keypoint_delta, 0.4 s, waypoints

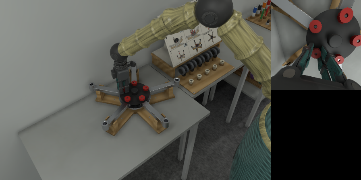R -105 923 933, -1 100 0, 34 0 -94, 24. Camera 1033, -3 71 70, 100 4 0

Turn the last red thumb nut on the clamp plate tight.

R500501499506501493497500508
